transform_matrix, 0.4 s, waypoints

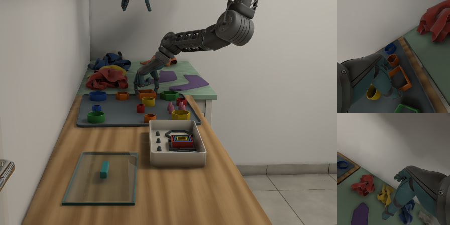R 432 -299 349, 1 1 -100, 100 0 1, 96, tips 15 -12 123, 21 106 124, 4 106 125, -13 107 122. L 405 55 37, 0 0 -100, -99 -16 0, 41, tips 15 -9 125, 15 -86 125, 6 -44 71, -10 -40 63. Base. Camera 508 1805 447, -11 -96 -27, -99 11 2
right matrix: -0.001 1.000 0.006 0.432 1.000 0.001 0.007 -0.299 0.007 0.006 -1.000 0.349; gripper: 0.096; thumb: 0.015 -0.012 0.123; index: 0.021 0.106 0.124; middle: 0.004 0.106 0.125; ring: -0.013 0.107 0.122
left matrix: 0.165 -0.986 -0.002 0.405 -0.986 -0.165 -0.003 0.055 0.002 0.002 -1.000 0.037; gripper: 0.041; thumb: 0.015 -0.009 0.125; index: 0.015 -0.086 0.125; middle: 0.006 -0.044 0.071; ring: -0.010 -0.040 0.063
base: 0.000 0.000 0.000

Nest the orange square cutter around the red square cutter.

right matrix: -0.001 1.000 0.006 0.432 1.000 0.001 0.008 -0.299 0.008 0.006 -1.000 0.349
left matrix: 0.308 -0.951 0.002 0.401 -0.951 -0.308 -0.004 0.108 0.005 0.000 -1.000 0.085; gripper: 0.026; thumb: 0.016 -0.028 0.123; index: 0.016 -0.066 0.123; middle: 0.006 -0.044 0.067; ring: -0.010 -0.040 0.059
